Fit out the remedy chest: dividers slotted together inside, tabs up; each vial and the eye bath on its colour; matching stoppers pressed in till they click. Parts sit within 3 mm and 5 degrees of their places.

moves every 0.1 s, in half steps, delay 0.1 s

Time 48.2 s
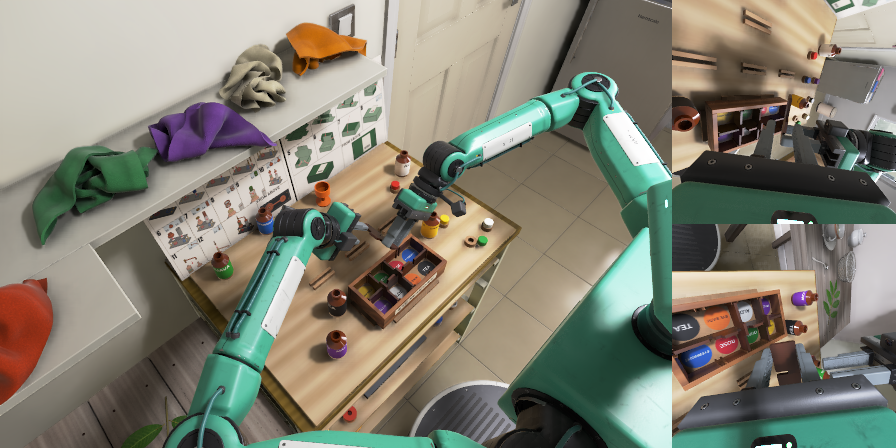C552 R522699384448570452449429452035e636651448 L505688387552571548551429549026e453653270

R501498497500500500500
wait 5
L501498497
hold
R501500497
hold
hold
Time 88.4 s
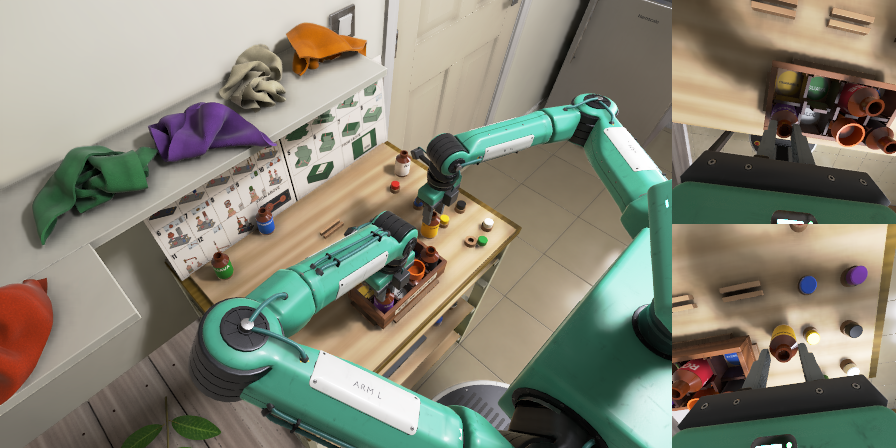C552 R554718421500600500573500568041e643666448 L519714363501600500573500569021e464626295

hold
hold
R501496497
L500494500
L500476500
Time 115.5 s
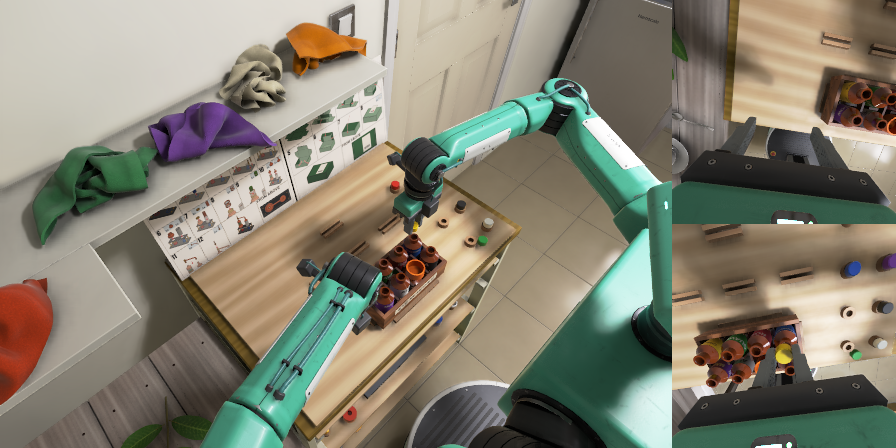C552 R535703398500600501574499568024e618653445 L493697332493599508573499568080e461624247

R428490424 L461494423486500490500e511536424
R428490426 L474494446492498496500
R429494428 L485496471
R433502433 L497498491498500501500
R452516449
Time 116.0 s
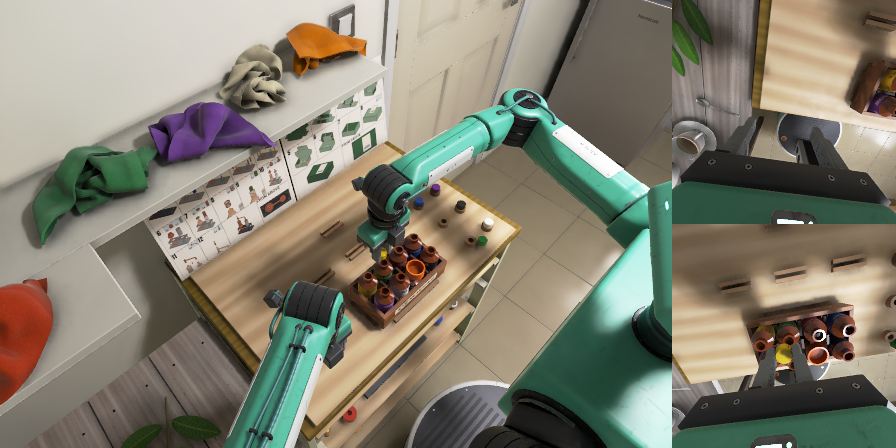C552 R515701378501600501574499568024e593651433 L485696317501600501573499568080e463635227

R472524470
R491518486
hold
hold
hold
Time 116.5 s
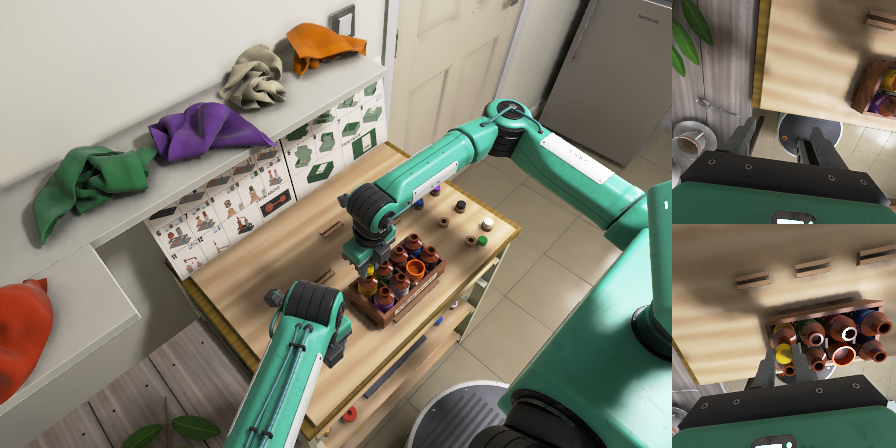C552 R509705372500600501574499568024e584653428 L485696317501600500573499568080e463635227

R502498499
hold
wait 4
R505498502 L505498502
hold
hold
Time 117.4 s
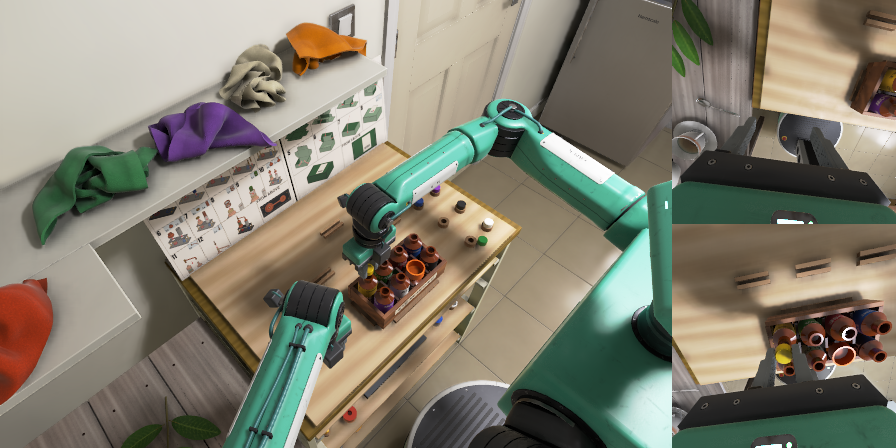C552 R509705372500600501574499568024e584653428 L485696317501600500573499568080e463634227

hold
hold
R504508501
R504518501
R504522499
R502518499
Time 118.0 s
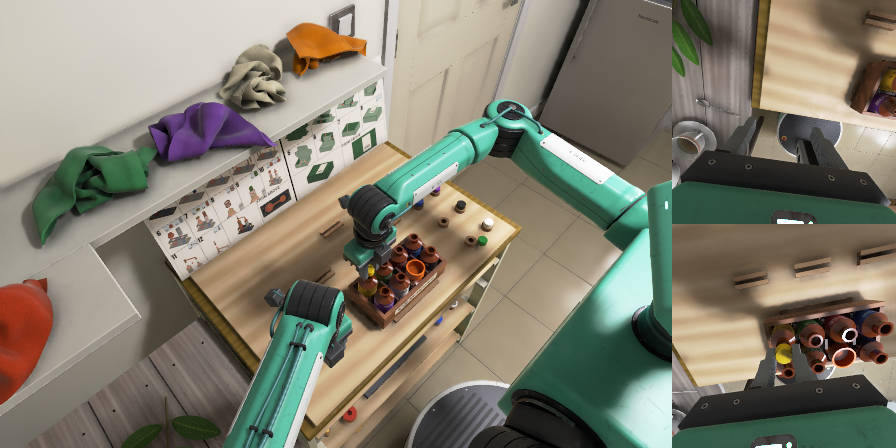C552 R510707373500600501574499568024e584654428 L485696317501600500573499568080e463634228

R502518499
R502520499
R502522499
R504530501
R503530501500500500500
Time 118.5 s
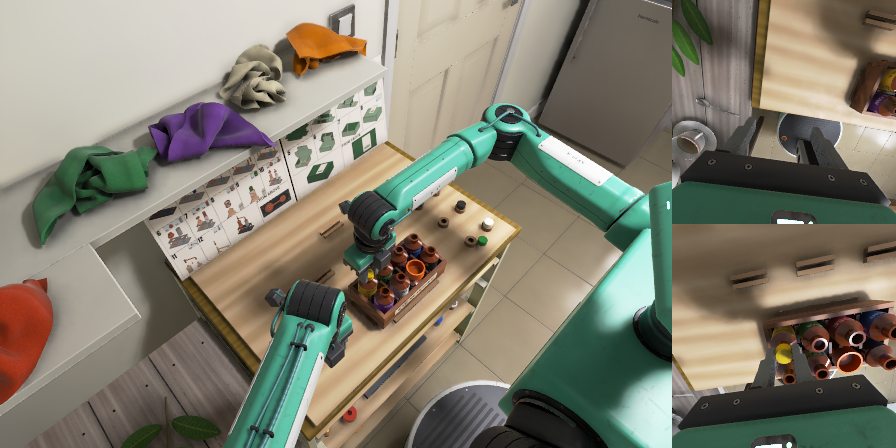C552 R510711372500600501574500568024e584656428 L486696317501600500573499568080e463634228

R503528501
R504514501
R504500501
R504492501
R504486501
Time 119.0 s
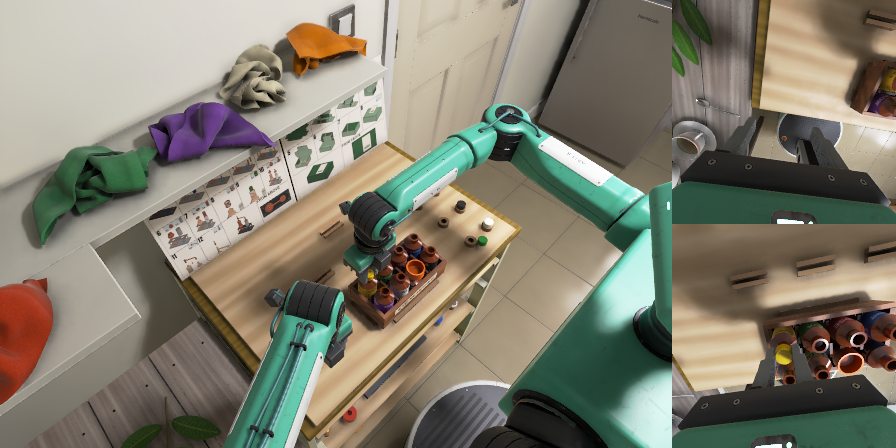C552 R510711372499600501574500568024e584656428 L485696317501600500573499568080e463634228

hold
hold
hold
hold
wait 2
R502504499
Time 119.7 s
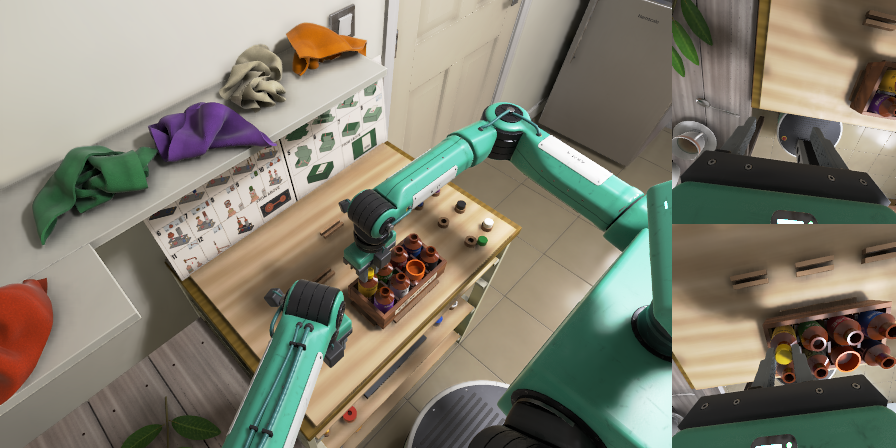C552 R510710373500600501574500568024e584655428 L485696317501600500573499568080e463634228

R502510499500500500517
hold
hold
hold
R504496501
R504478501
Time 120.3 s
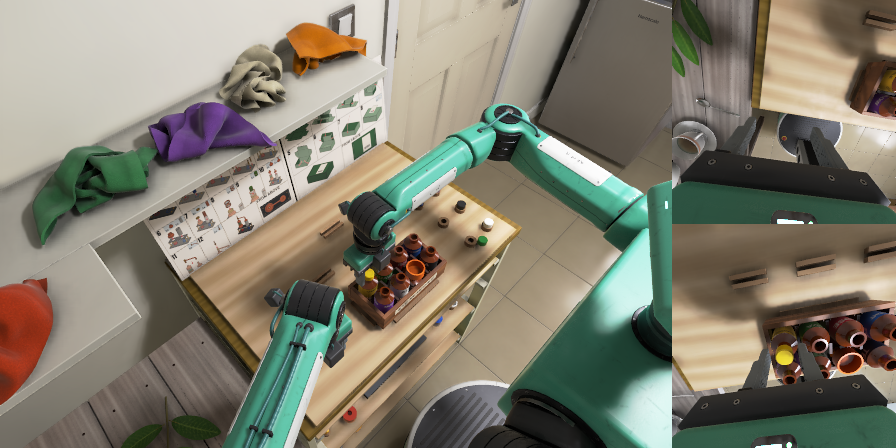C552 R510711372500600501574500568041e584656428 L485696317501600500573499568080e463634228

R508458504
R530442512500498500500
R558442526500494500500
R583466540500492500500e574482545
R597496545500490500500e589496551
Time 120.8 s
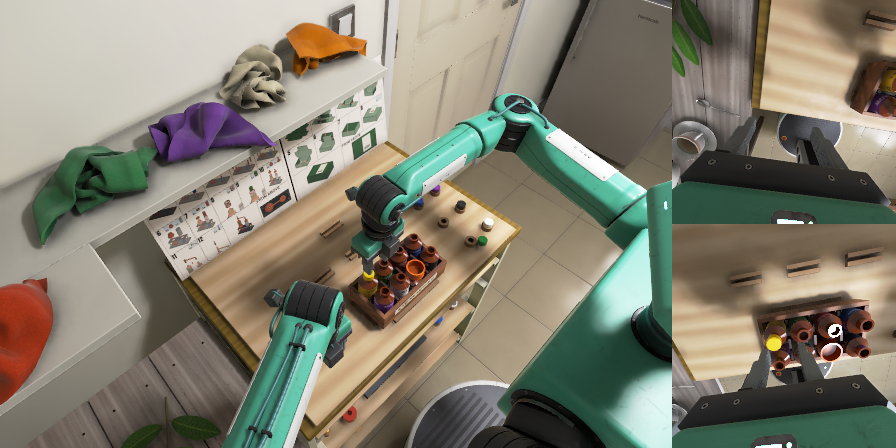C552 R515701375500600501572499569041e590651431 L485696317501600500573499568080e463634228

R603514550500488500500
R603516548500486500500
R603518548499486498500 L502498499
R603518548499486498500
R604518547499488498500
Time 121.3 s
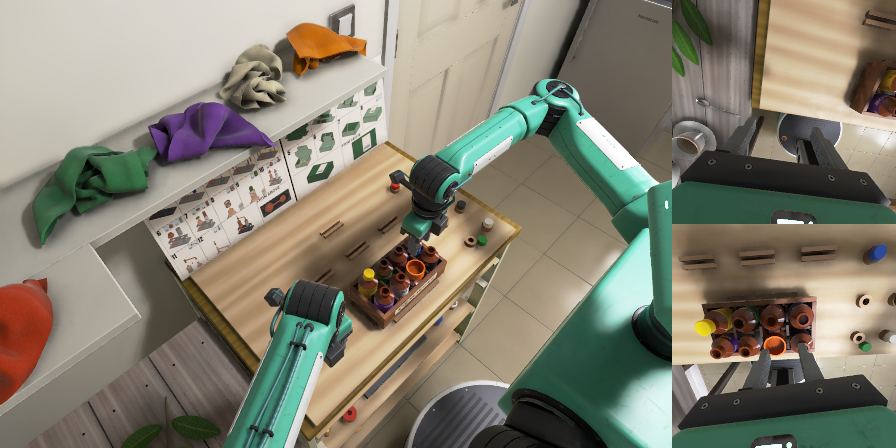C552 R544703389499600501563500578041e622654446 L485696317501600500573499568080e463635227

R604518547500488500500
R603518550500488500500e623512511
R603518550499486498500e627512503
R601520548499486498500e628512494
R597530545501488497500
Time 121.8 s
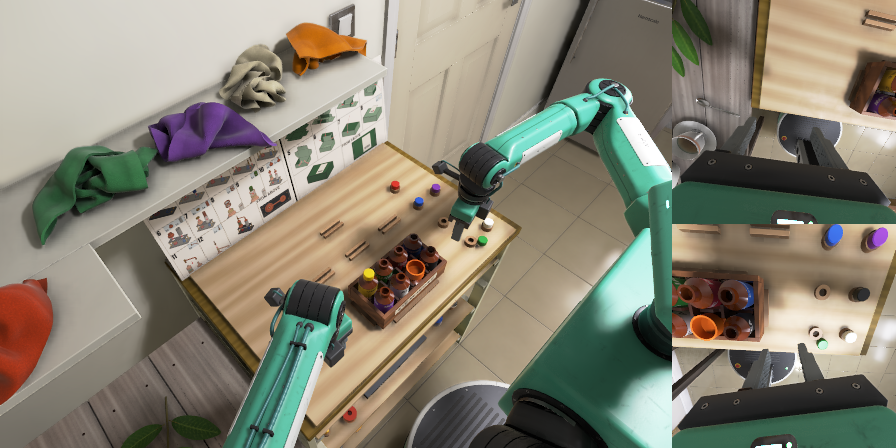C552 R568708401499600500554500584041e649657448 L485696317501600500573499568080e463634227

R582552538502490499500
R563572528500490500500
R538572516
R515558507
R504532501502498499500
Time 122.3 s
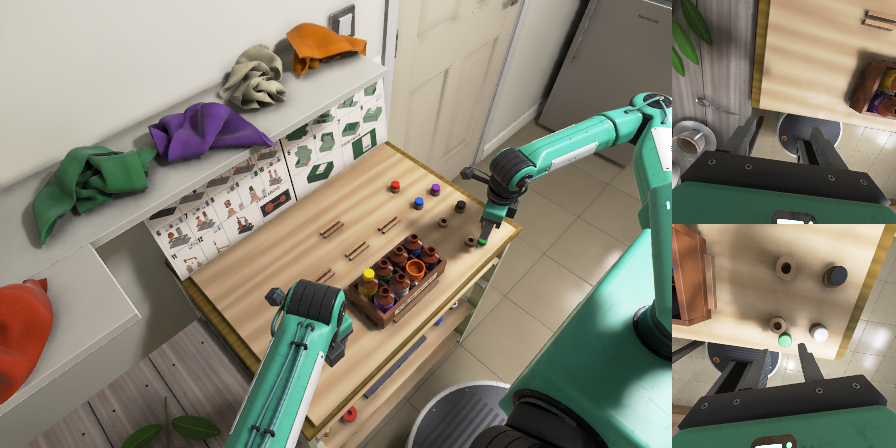C552 R588724411499600500546500589041e674665444 L486696317501600500573499568080e463635227

R501510497
R501498497500500500500
hold
R500498500
hold
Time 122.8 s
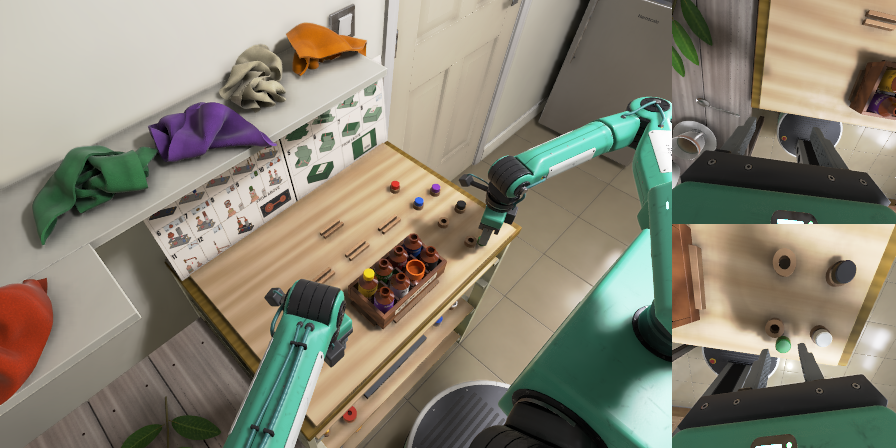C552 R588727410500600500546500589041e674666444 L485696317501600500573499568080e463635228

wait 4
R499500498
hold
hold
hold
R501514497
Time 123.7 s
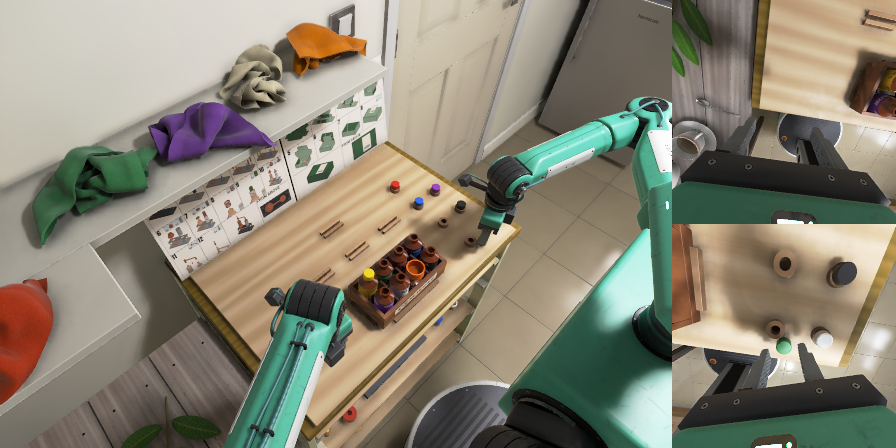C552 R587727411500600500546500589041e674666444 L485696317501600500573499568080e463635228

R501528497
R502530499
R502522499
R501512497
hold
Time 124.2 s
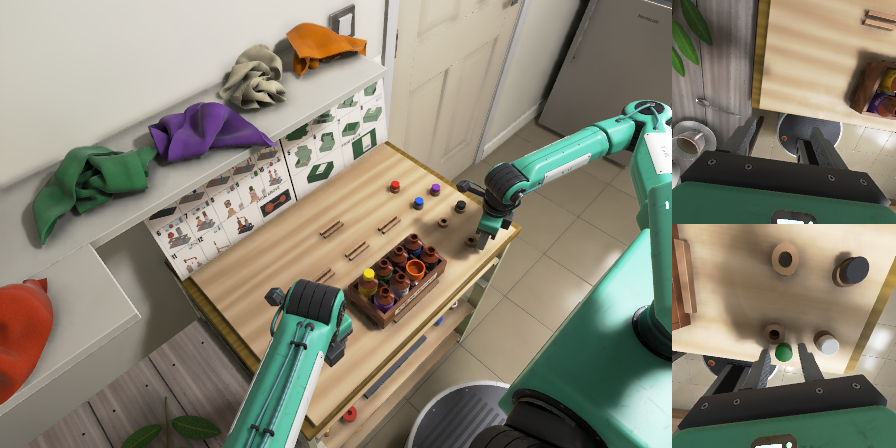C552 R587733410500600500546500589041e674668444 L485696317501600500573499568080e463635228

hold
R502498499500500500472
hold
hold
hold
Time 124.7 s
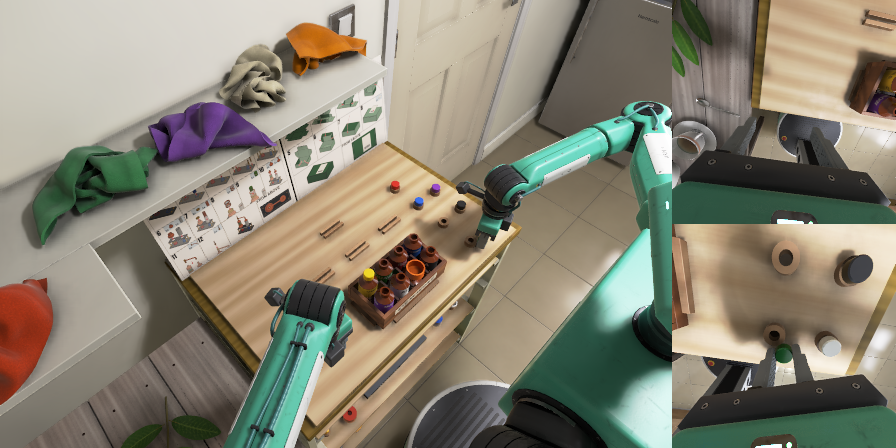C552 R587733410500600500546500589024e673669444 L485696317501600500573499568080e463635228

R501496497
R501478497
R499454498e499476503
R490426495e485466505
R477408489e465460510
R452412479
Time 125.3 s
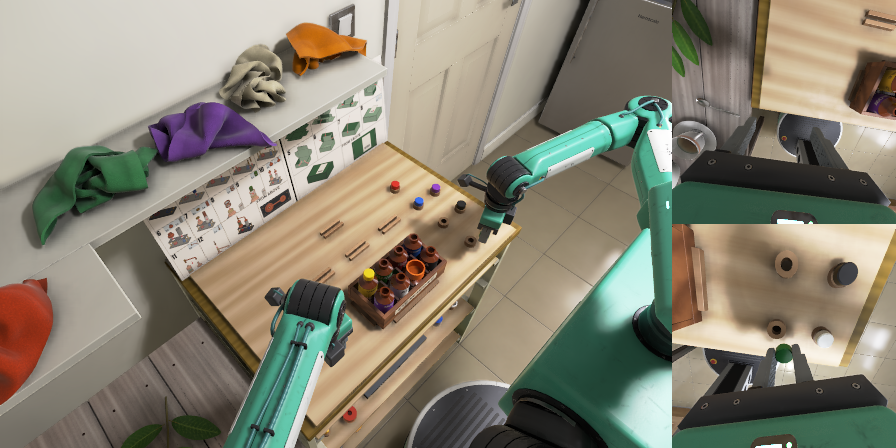C552 R586722410500600500546500589023e671662445 L486696317501600500573499568080e463634228

R430428470
R411450460
R401468457
R399476456e370482500
R399476456e376480492
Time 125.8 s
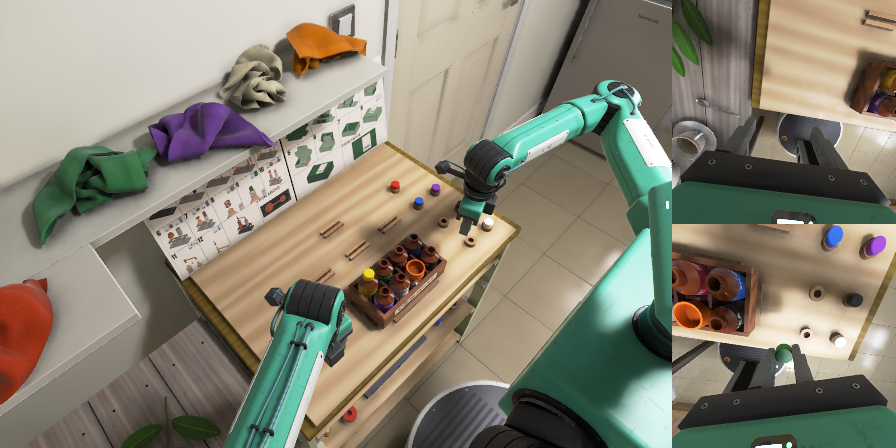C552 R567708402501600500546499589023e647657448 L485696317501600500573500568080e463634228

R401476455e379486484
R401478455e388486479
R401478455
R401480455
R401486457
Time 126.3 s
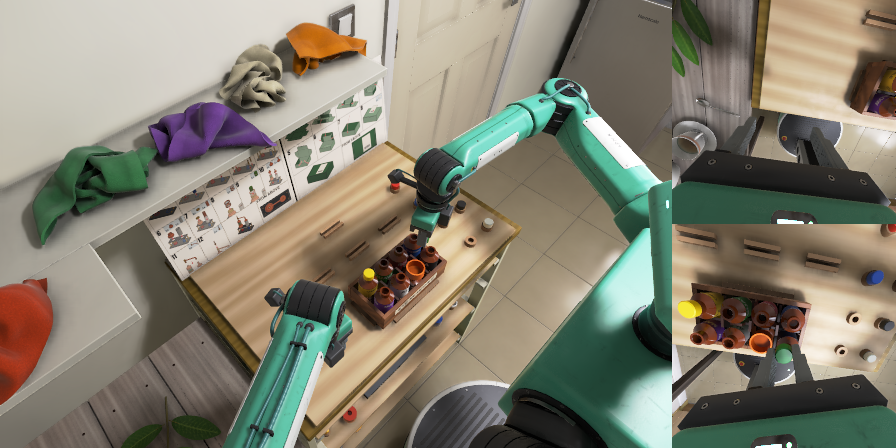C552 R537701389501600500546499589023e609651442 L485696317501600500573499568080e463634228

R409500461
R437520472
R467534486
R490526497
R500508500
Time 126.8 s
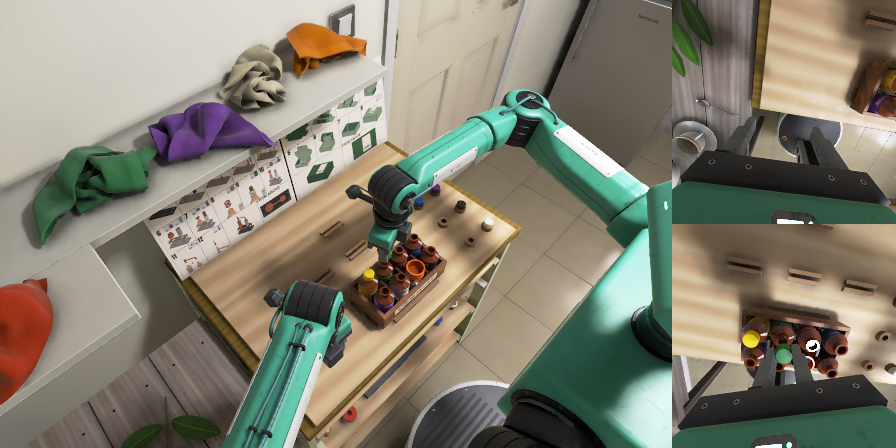C552 R519705381500600500546499589023e595654435 L485696317501600500573499568080e463634228

hold
hold
hold
hold
hold
